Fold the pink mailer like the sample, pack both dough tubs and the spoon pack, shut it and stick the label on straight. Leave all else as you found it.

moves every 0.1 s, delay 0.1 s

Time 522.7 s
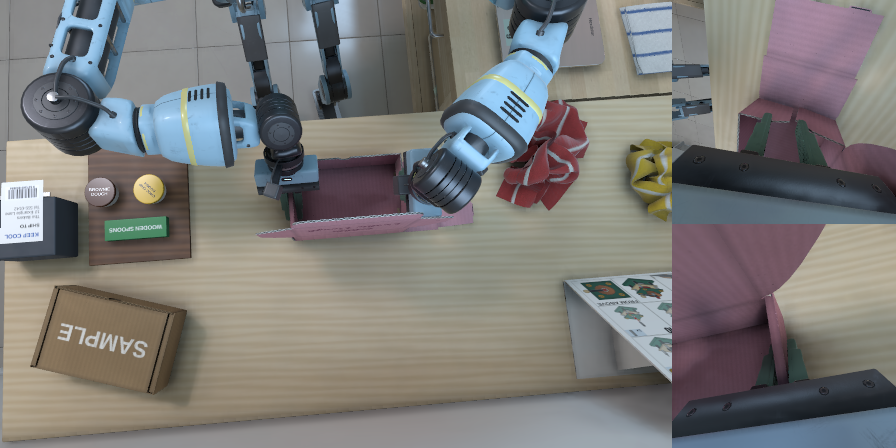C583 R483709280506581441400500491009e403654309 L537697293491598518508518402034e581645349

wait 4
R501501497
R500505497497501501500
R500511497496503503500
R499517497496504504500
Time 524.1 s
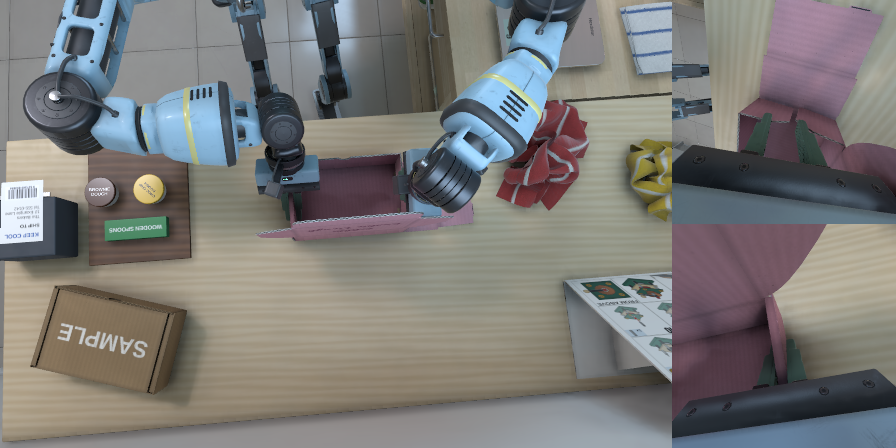C583 R483709280504580440400499492009e404654309 L537697293491598517508518402034e581645349

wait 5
R498523498498504505507
R498524498
R499524498498504505507
hold
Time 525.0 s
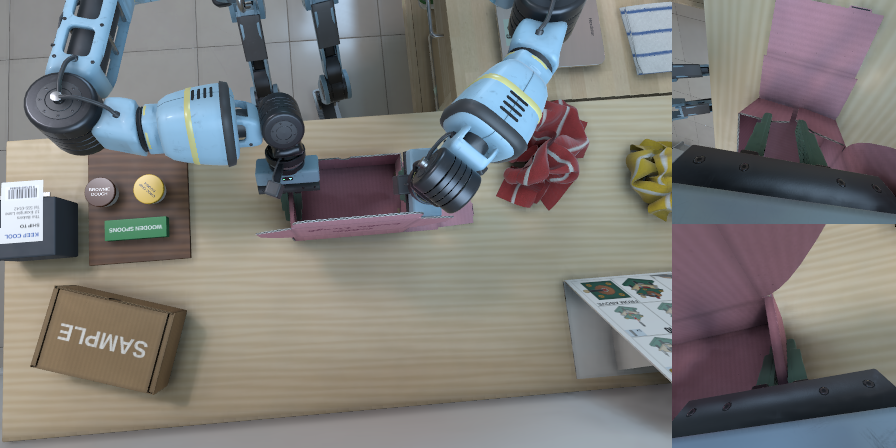C583 R483710280504580440400499492009e404654309 L537697293491598517508518402034e581645349

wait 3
R499519498498502503490
R500516498498501501500
R500515498498500501500
R500514498498500501500 L501509500
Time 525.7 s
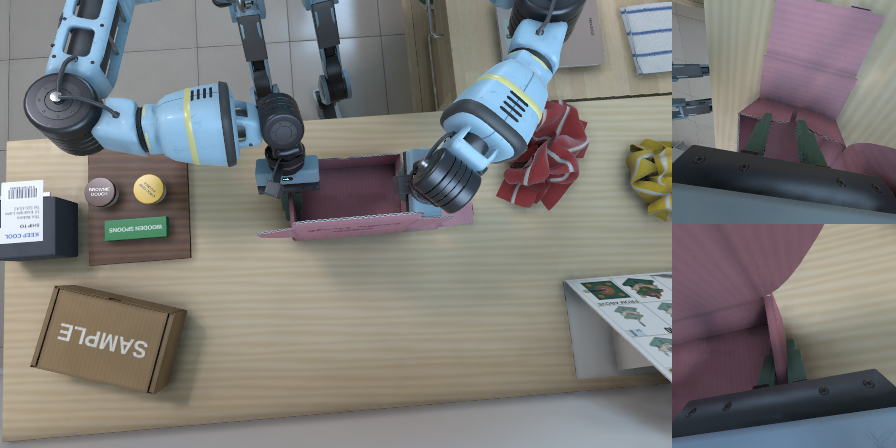C583 R483710280505580440400500492009e404654309 L537697293491598518508518402034e581645349

L501495499
L500480499501503500494
L497477500497512501500
L496486502494521501494e503490506
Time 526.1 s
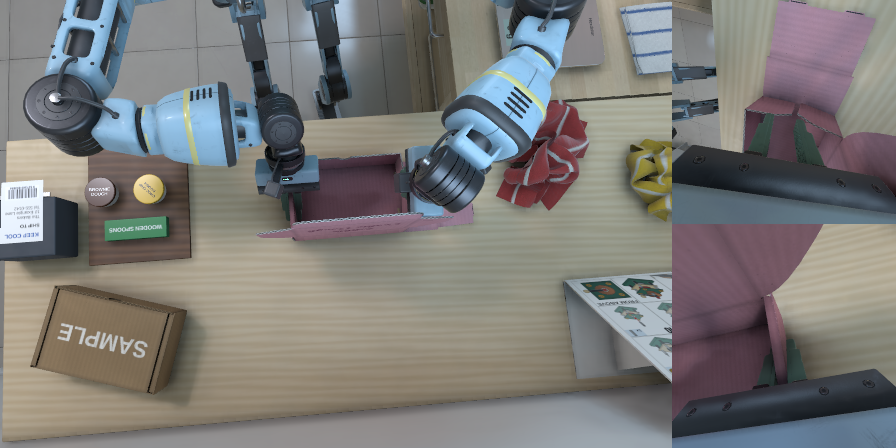C583 R483710280505580440400500492009e404654309 L537692293492598518504518402028e580643349

L497495503492524501500e506493506
L497496503492525502494e509497507
L496496503492526502500e509498507
L495496503492526502495
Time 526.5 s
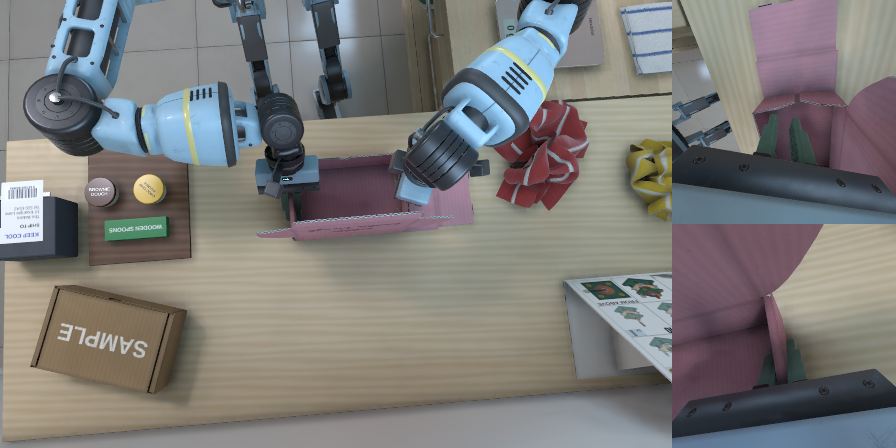C583 R483710280505580440400500492009e404654309 L535688295495600508469506405017e582641352

L494497502492525502500
L494498500492525502497
L494500498492525502500
L493501496492525502500
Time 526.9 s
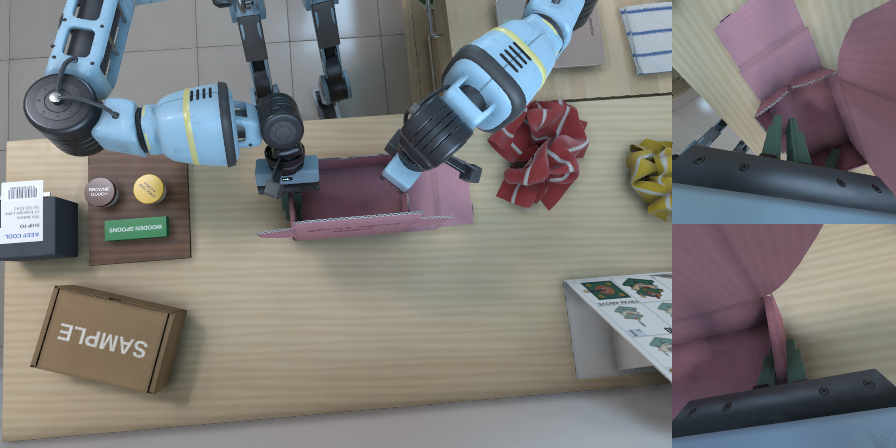C583 R483710280505580440400500492009e404654309 L532687297494600498435495424008e586641354

L491502493492525503500
L490504491492525502500e502504500
L489506489491525502500
L488506488491525502492
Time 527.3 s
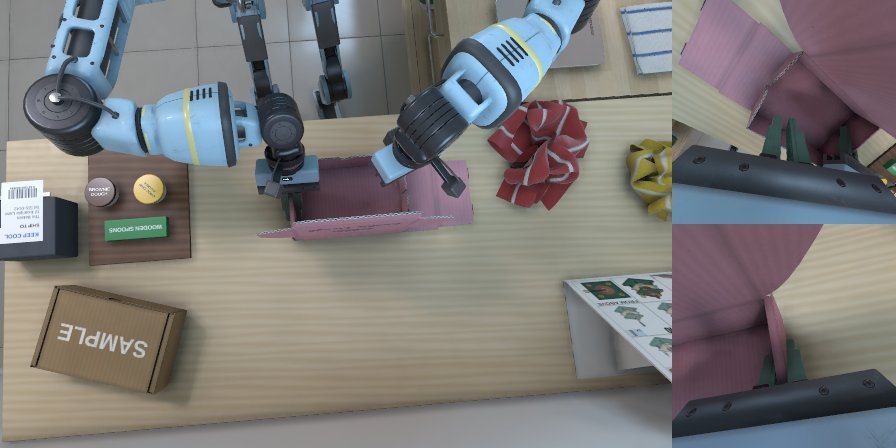C583 R483710280505580440400500492009e404654309 L528687294489599488412485455008e587643355

L489508488492525502500
L490511488492524502500
L491520488495517502500
L492529488497509501500
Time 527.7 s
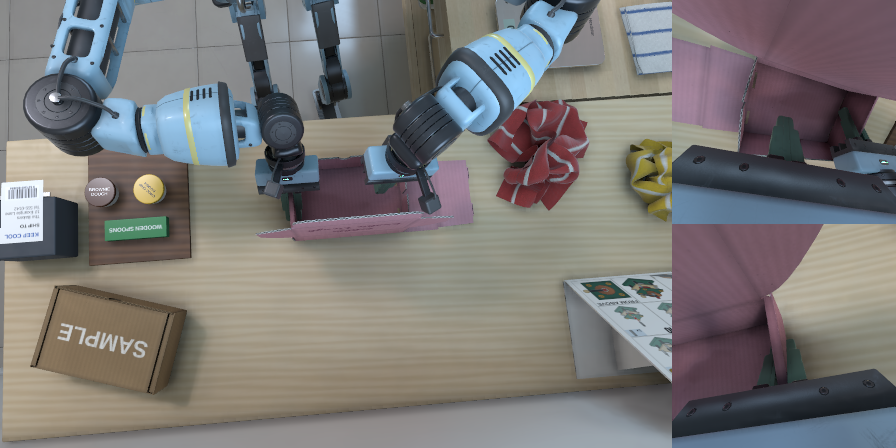C583 R483710280505580440400500492009e404654309 L523693289481596482402479493000e587649353

L493536489
L495536491e495513494
L498523495
L500509498
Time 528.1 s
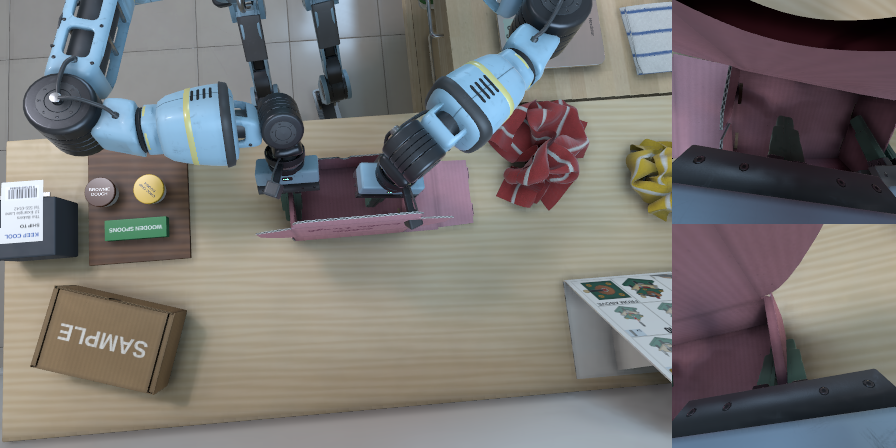C583 R483710280505580440400500492009e404654309 L521705285480596481402479496000e586654351

L501503499
hold
hold
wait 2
L500500499
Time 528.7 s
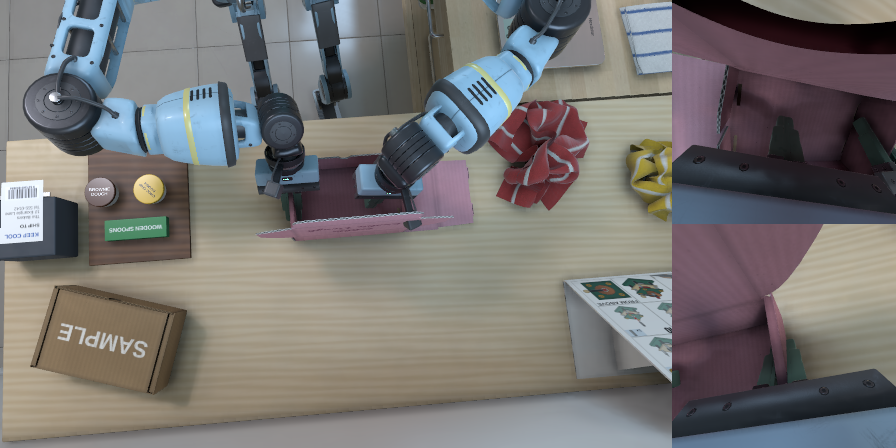C583 R483710280505580440400500492009e404654309 L521706285480596481402479495000e586655350

hold
hold
hold
L503479503500500500515
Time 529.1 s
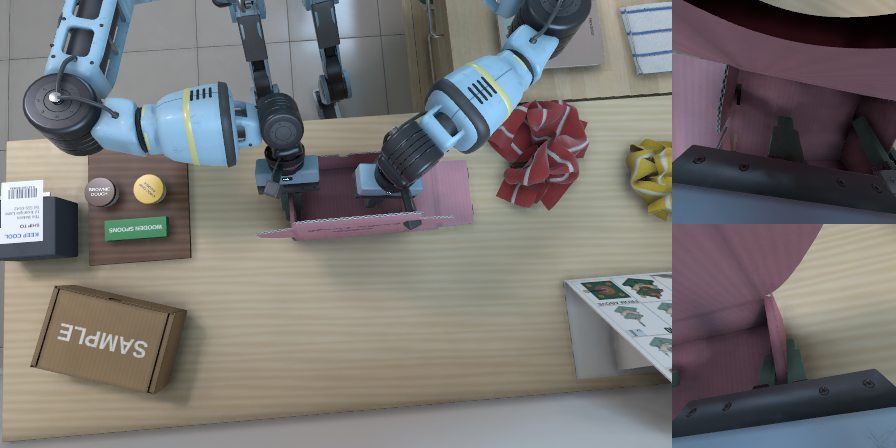C583 R483710280505580440400500492009e404654309 L521705286480596481402479495000e586654350

L507459507501499500525
L509460509502492500500
L511475509504484501516
L512487509506478501500
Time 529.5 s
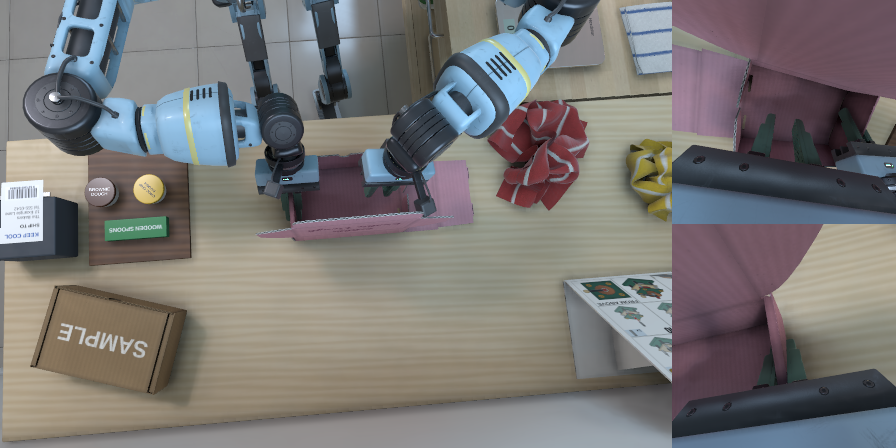C583 R483710280505580440400500492009e404654309 L524691290482597481404479483031e588647354

L512493508506475501506
L512496508506474500500e504489507
L512496507507473500506
L511498506507473501500
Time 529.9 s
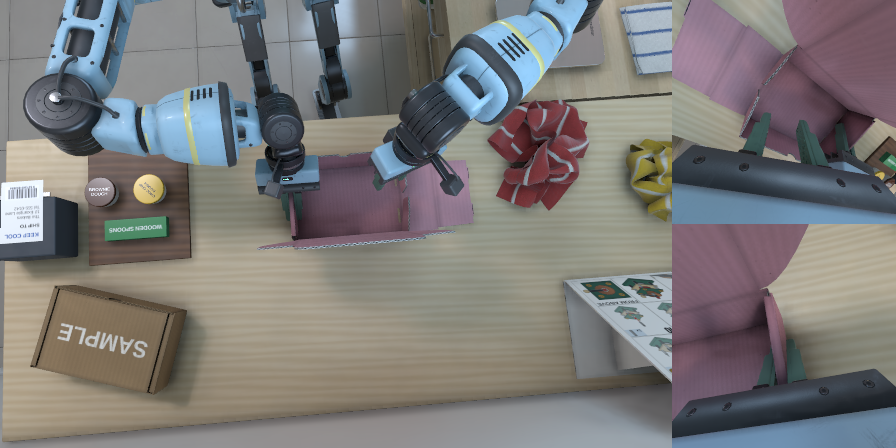C583 R483710280505580440400500492009e404654309 L528688294487598483415480451042e590644356

L510500503506474501504
L509501501506474500500
L509503499507473500504
L508505495507473501500
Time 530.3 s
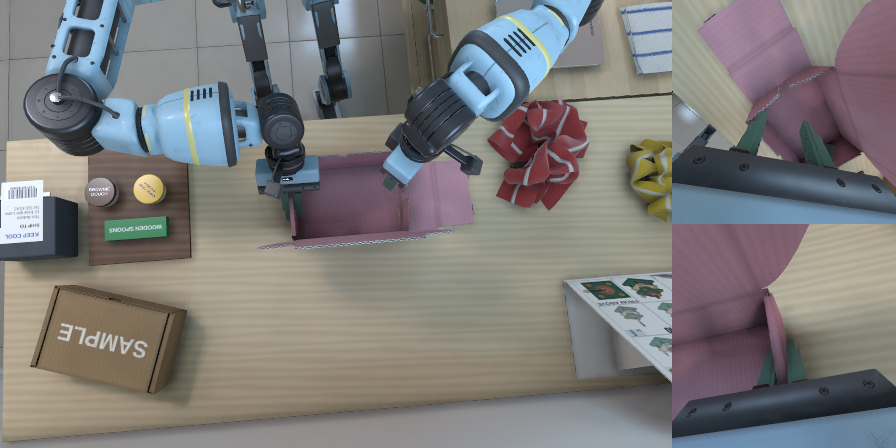C583 R483710280505580440400500492009e404654309 L533687296492599489446486417051e590642357

L508506493506473501503e495497497
L507507492506474501500e494497496
L506507491506474501504e493498495
L505508491506473501500
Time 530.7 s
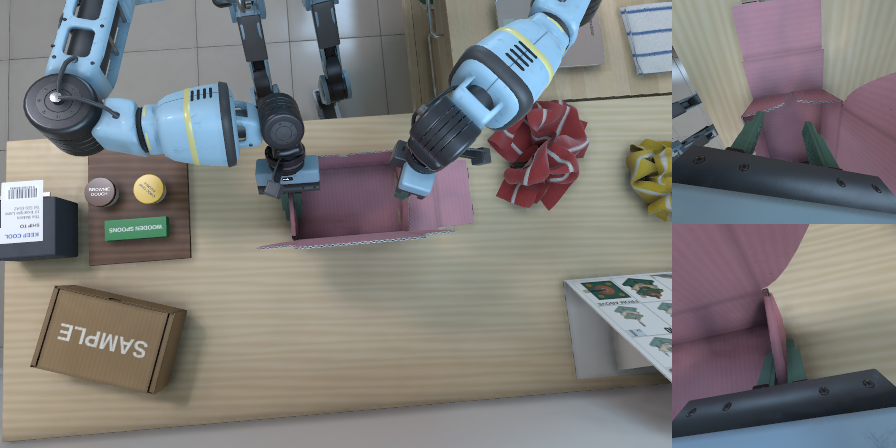C583 R483710280504580440400500492009e404654309 L535689294493600494478492403058e588641356

L504508492506475500500
L503514493504484500500
L503519493502493500497
L503519494
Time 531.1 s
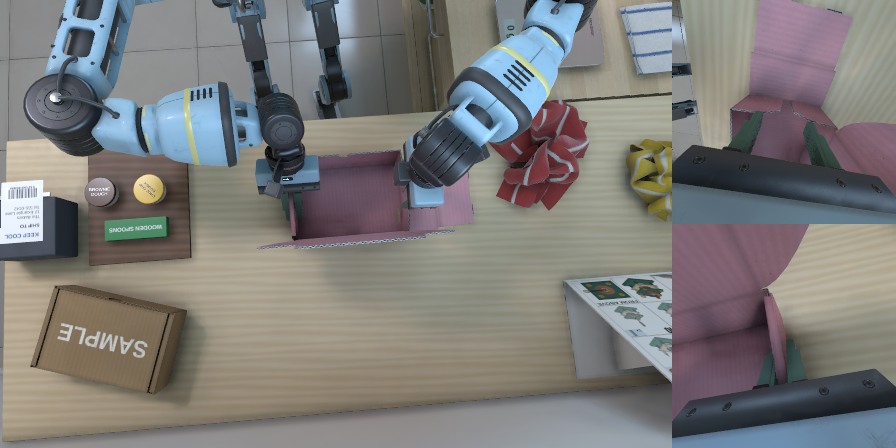C583 R483710280504580440400500492009e404654309 L537694291493600499508499400058e586642354

L501515496
L501514497500500500500
hold
hold
hold
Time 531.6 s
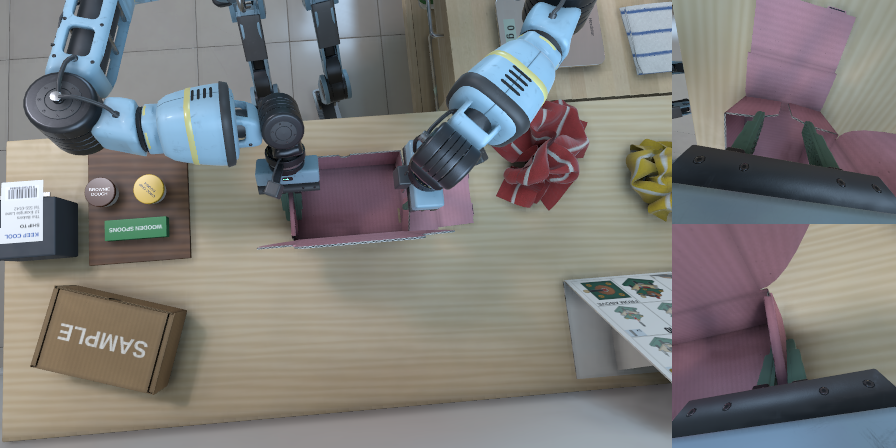C583 R483710280505580440400500492009e404654309 L537696290493600498509498400053e586644353

hold
R500517498498500501508
R500519498
R500521498
R500522498
hold
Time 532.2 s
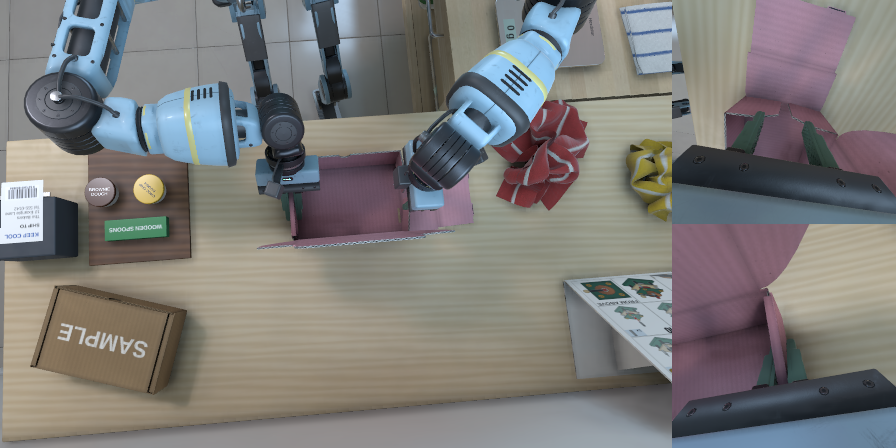C583 R483710280504580440400500492009e404654309 L537696290493600498509498400053e586644353

R500522497
R500522497497500501508
hold
hold
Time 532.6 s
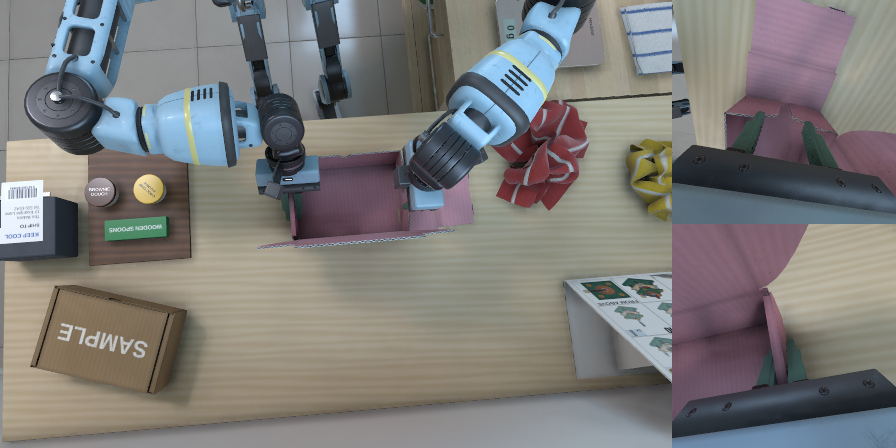C583 R483710280504581441400500492010e404654309 L537696291493600498509498400053e586644353

hold
hold
R500523497496501502500
R500524497496501503500
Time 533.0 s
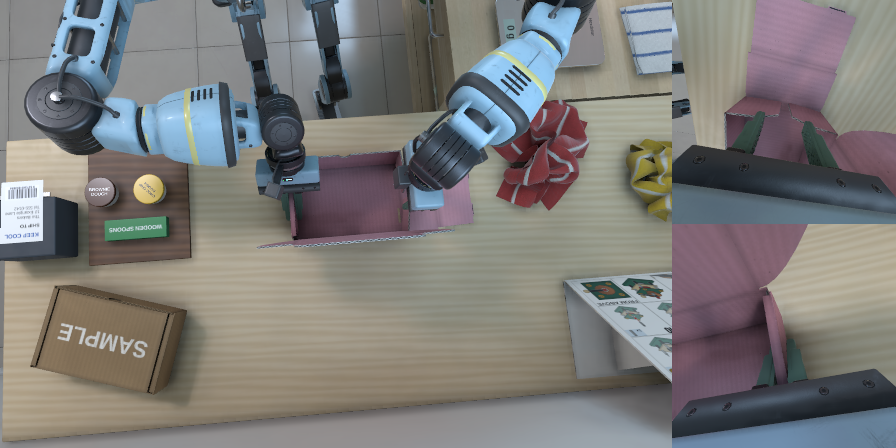C583 R483710280504581441400500492010e404654309 L537696291493600498509499400053e586644353

hold
hold
R500524497496502503500
hold
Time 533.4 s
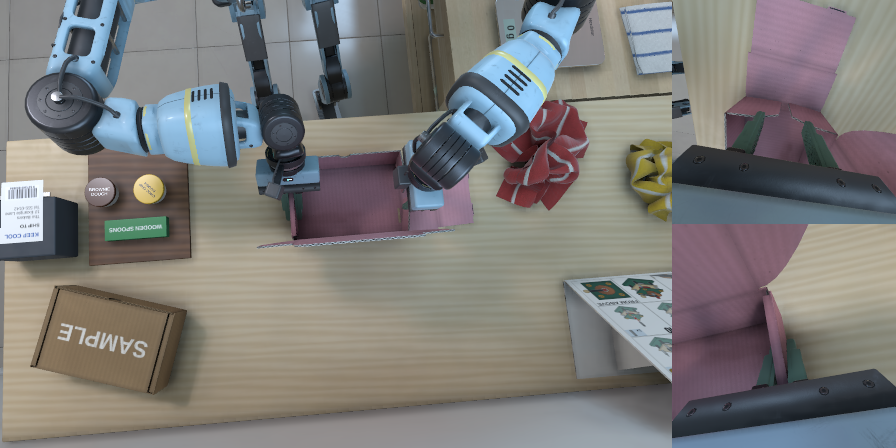C583 R483710280504581441400499492010e404655309 L537696291493600498509499400052e586644353

hold
hold
hold
hold
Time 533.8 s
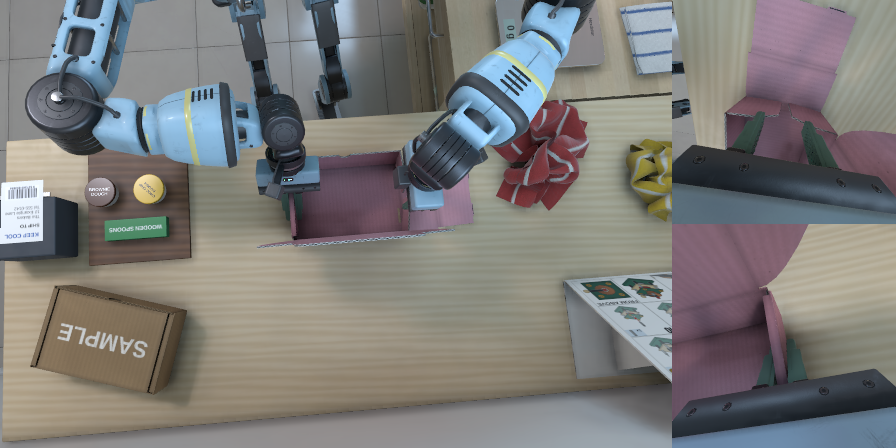C583 R483710280504581441400499492010e404655309 L537696291493600498509499400052e586644353

hold
R499524497496502504510
R499524497496503505504 L501514497501500500492
L501515497
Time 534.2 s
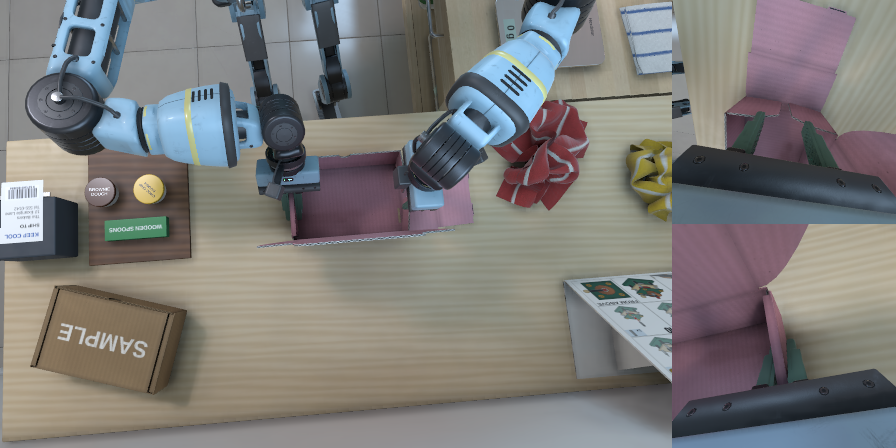C583 R483710280504581441400499492010e405655309 L537696291493600498509499400052e586644353

R500524496 L501517497501500500489
L501516497
hold
L501515497
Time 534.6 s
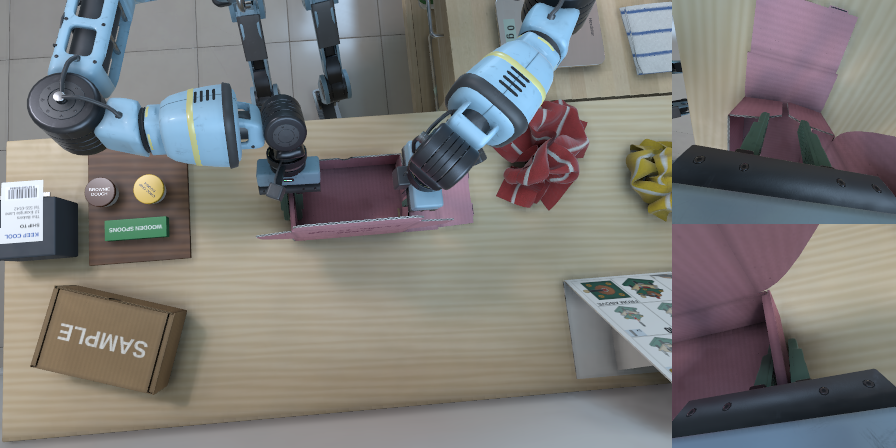C583 R482711280502582442400497493014e405654309 L537697291493600498509498400041e586644353

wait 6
R501515496495501501504 L504498498
R502508496497500499514 L507483498501502500496
R504502496501499499500 L511481499500511500500
R506499498506499499520 L514490500500520500494
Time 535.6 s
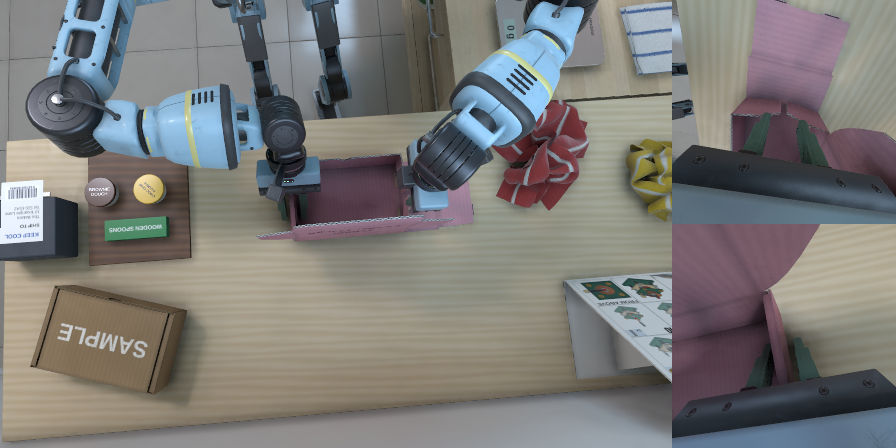C583 R483711280504583444400499492028e404654309 L539692290494600498506499400036e586643354

R509501503514499500500 L519499500499525499500e507500505
R511507507521500501500 L523502501499527499495
R508513507522500501500 L525503502499528499500
R503516505519500501500 L526505501499529499494
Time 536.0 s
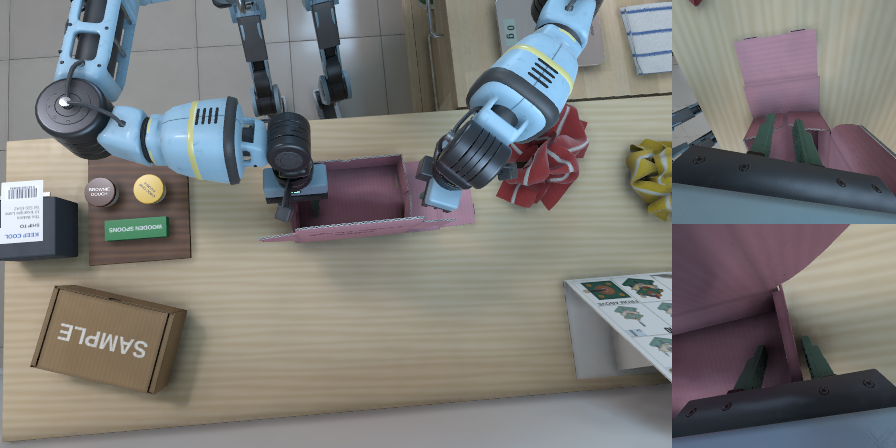C583 R487713282503595470400500491047e408656308 L549691291495600500464498407026e590644357

R500514503511500501500 L525505500499529499500
R500513503505500501500 L525505500499528499494
L526505500499528499500
L526504501499529499495
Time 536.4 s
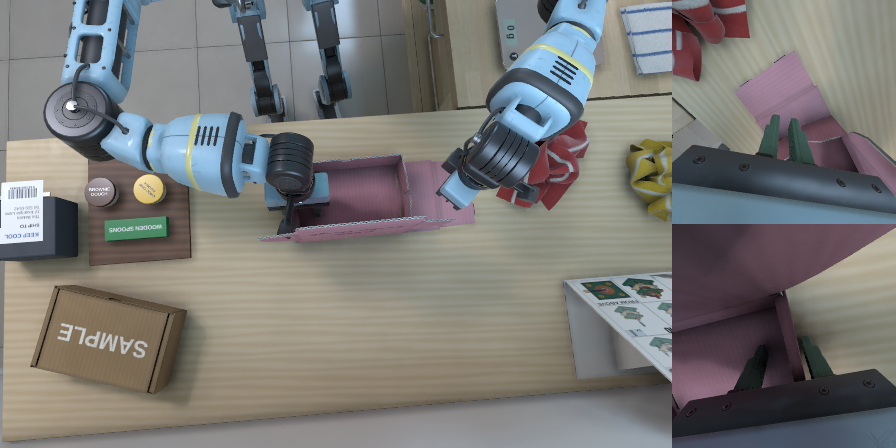C583 R487713282504598479400502492047e409657308 L558693292496600500433498426014e594646359

L525504501499529499500e508501507
L522504500499528499500
L519504500499528499500
L517505500500527499492
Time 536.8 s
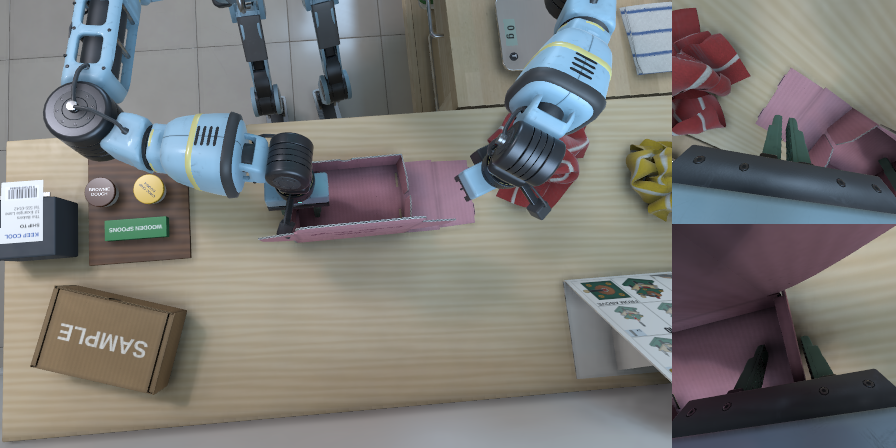C583 R487713282504598478400502492047e409658308 L569694293498600500408498461008e598648363

L519511500500523499500
L521519500499518499500
L516532500499510500500
L508541500500503500500
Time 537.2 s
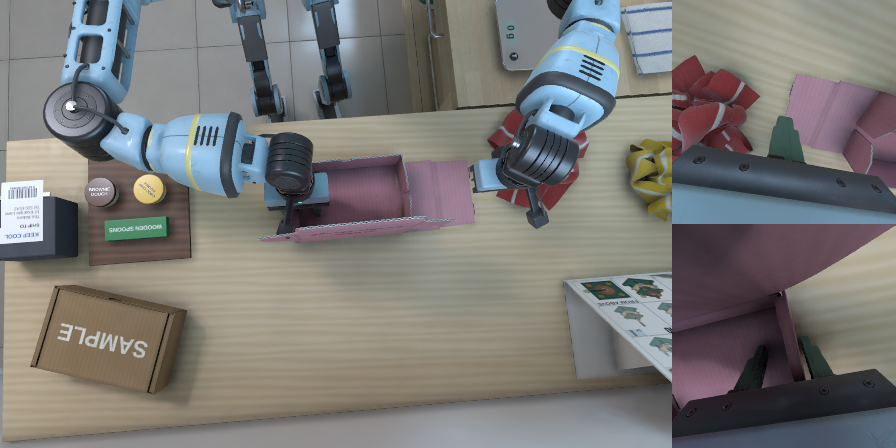C583 R487713282504598478400502492047e409658308 L577702293499600499400499492000e602653366

L502537499
L500526499
L499514500
hold
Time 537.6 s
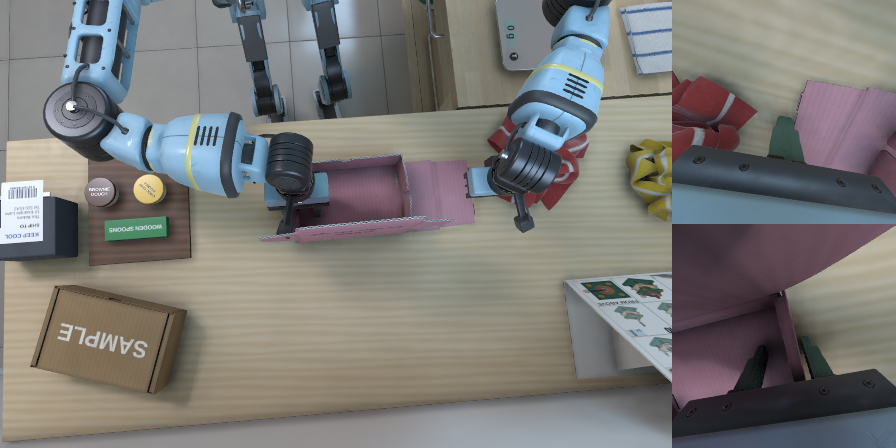C583 R487713282504598478400502492047e409658308 L577713293499600499400499492000e602658366

hold
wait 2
L496503501
L492501502501499500500
L492495502e498494498
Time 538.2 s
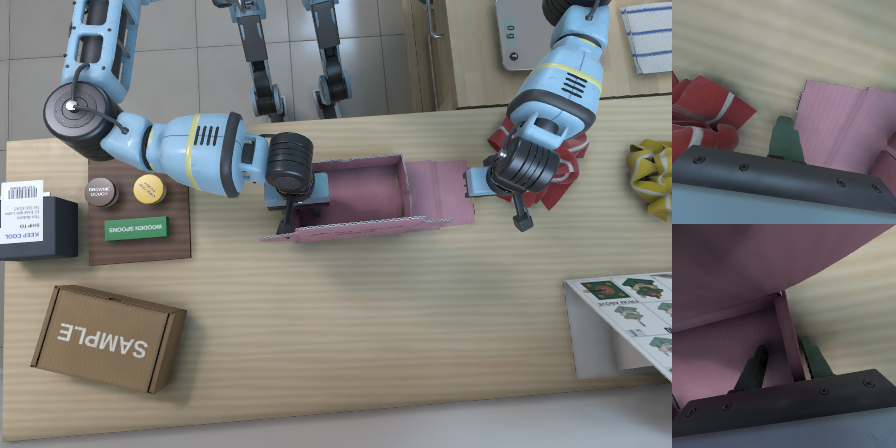C583 R487713282504598478400502492047e409658308 L576713294500600500400500491000e602657366

L495487500500499501500e499490500
L494481499500500504500
L492481499500500507500
L489482499499500509500
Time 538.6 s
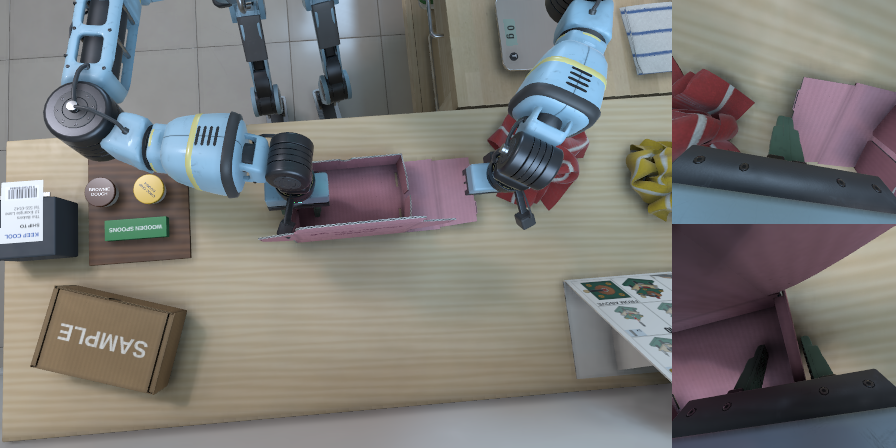C583 R487713282504598478400502492047e409658308 L575706294496600500401496490000e602654366

L486483498499500510500
L481485498500500511500
L477488498500501512500
L472495498499501514500
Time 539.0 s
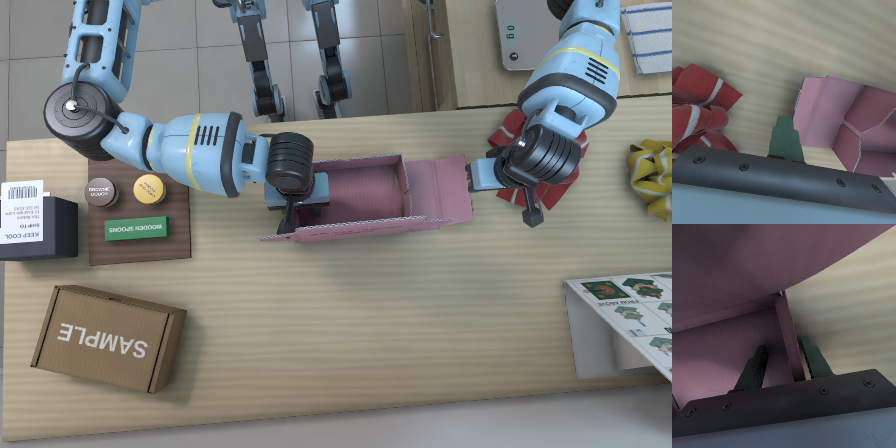C583 R487713282504598478400502492047e409658308 L568700293481598498402481490000e602654367

L470504497499500514500
L477513498500500509500
L487520498500500502500
L496525499501500492500
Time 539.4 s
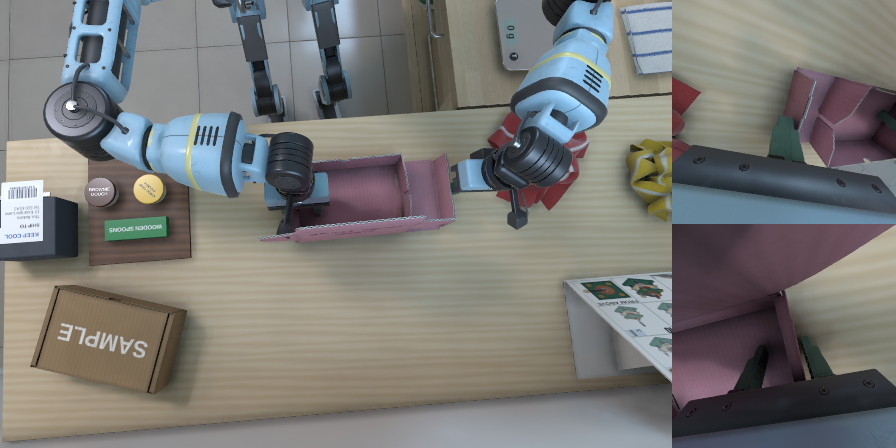C583 R487713282504598478400502492047e409658308 L559704292470595497405470491000e602658366

L503525500501500483500
L503521500502500479500e487491487
L501517499502500481500
L497509498501501488500
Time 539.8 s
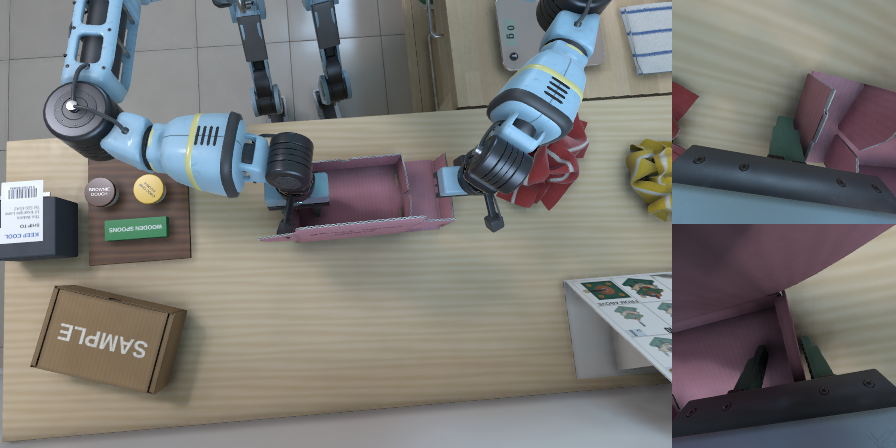C583 R487713282504598478400502492047e409658308 L560712292493600499401493490000e599657362

L493503499500501497500
R500512502 L492495499500500507500
L493487499499500515500
L491482499499500520500
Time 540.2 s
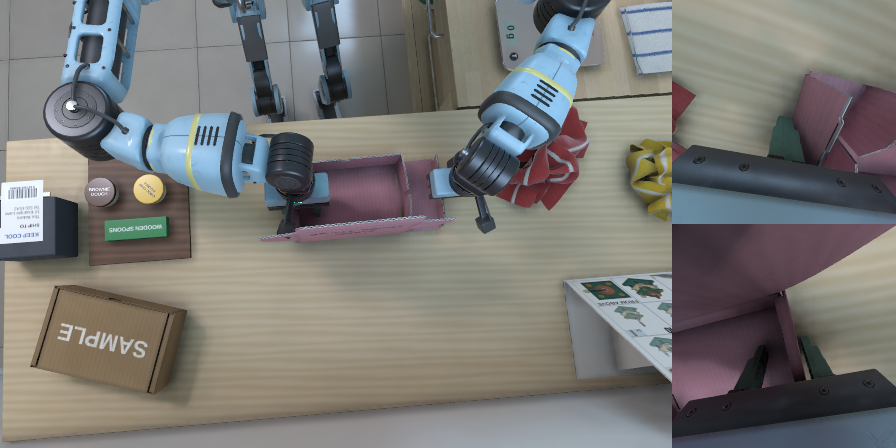C583 R487713282504598479400502492047e409657308 L559711292492600499401492490000e597656360

L489482498499500521500
L486483498499501519500
L483485498499501516510
L482487498499500513508
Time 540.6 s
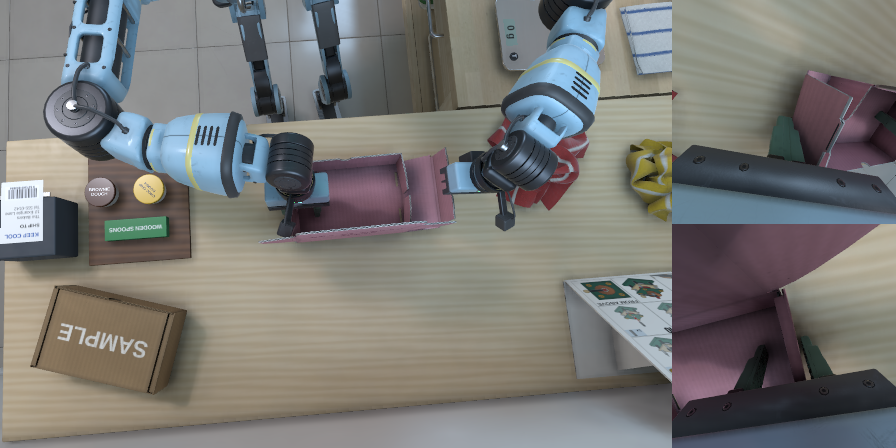C583 R487713282504598479400502492047e409657308 L554703292463593496407463491001e602659365

L482489498499500511517
L485488498499500509500
L486486498500500508524
L487483498500500507500e498494498
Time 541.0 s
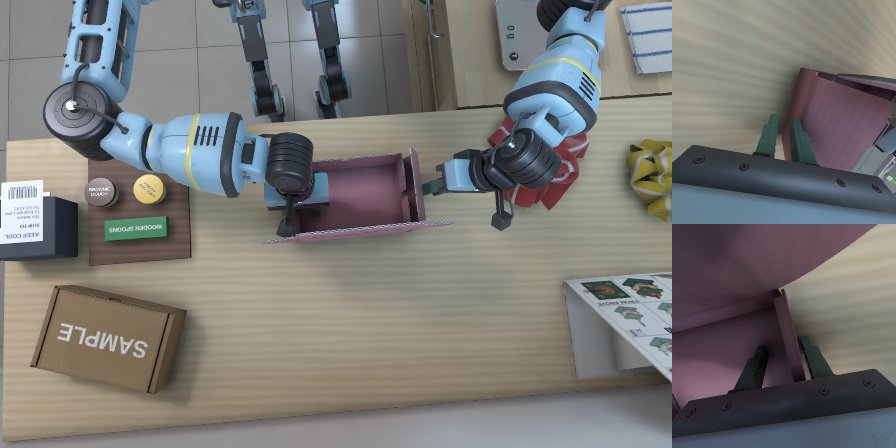C583 R487713282504598479400502492047e409658308 L548699291452588495413452492024e602660365

L489483498500500505513
L488489498
L485496498500500499500
L485506498500500494500
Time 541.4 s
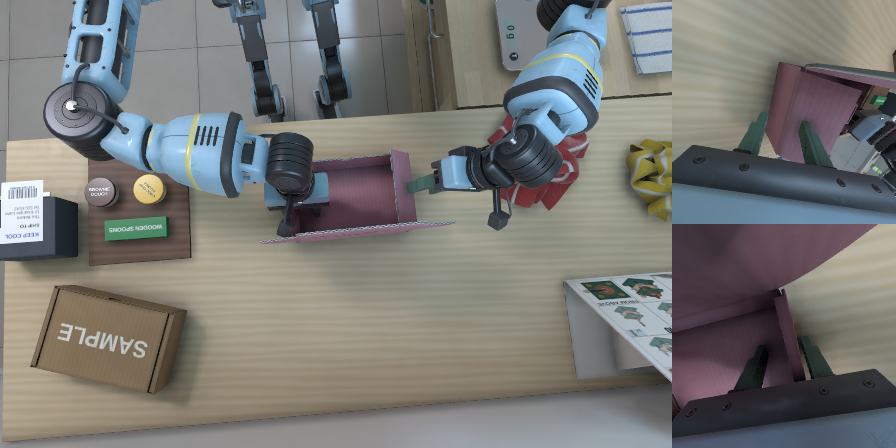C583 R487713282504598479400502492047e409658308 L542693291447585495416447492044e601658364

L486512498500500489504
L485510497497500485500
L485505495495500484500
L490502496496500489500
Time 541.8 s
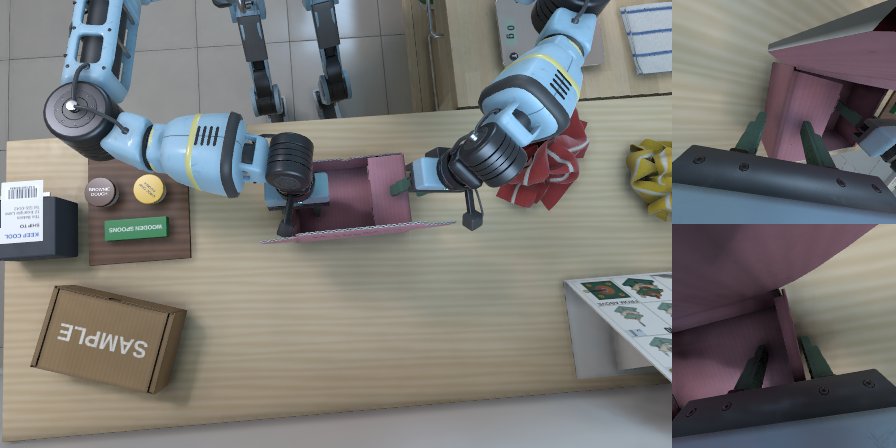C583 R487713282504598479400502492047e409658308 L536695290463593493408462493048e596655360

hold
hold
hold
hold
L499509496491499494497
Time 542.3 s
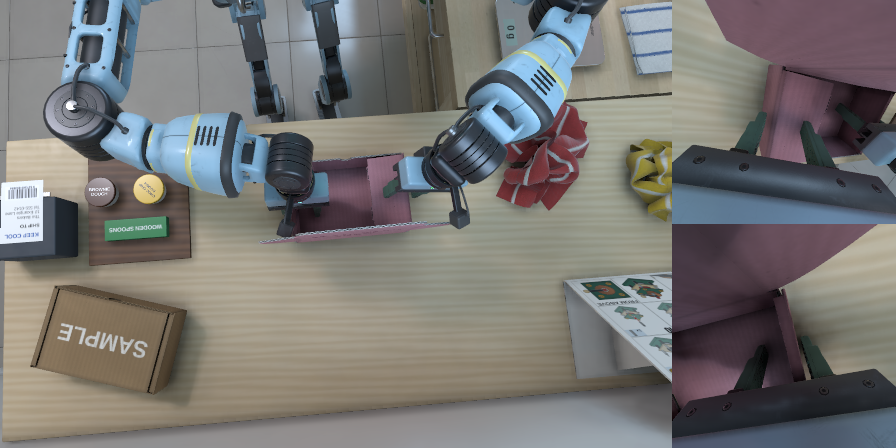C583 R487713282504598479400502492047e409658308 L534695289469595491405468493048e594653357

L497516493484498489500
L497515493483498489500
L499512493486498491500
L500511494488498491500e501495502
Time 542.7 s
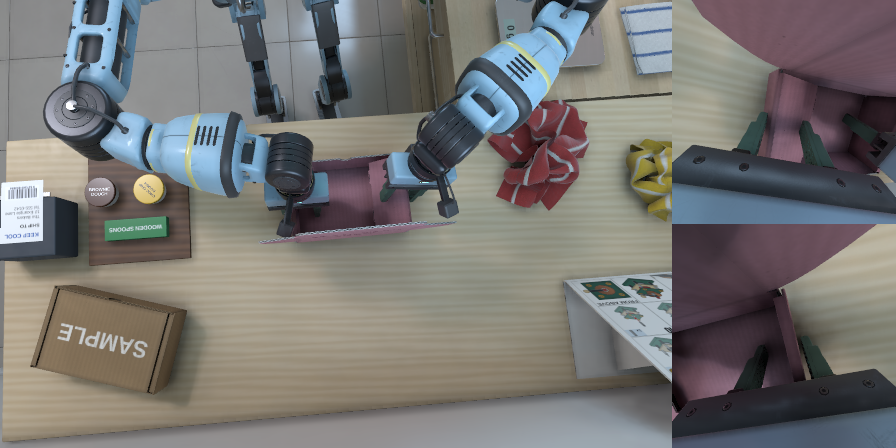C583 R487713282504598479400502492047e409658308 L533700287481595473402479496045e595652359

L500512494487497491500e499496500
L501515493483496489500e499499499
L502517492480495489490e497501497
L504511494485496493479e501502500
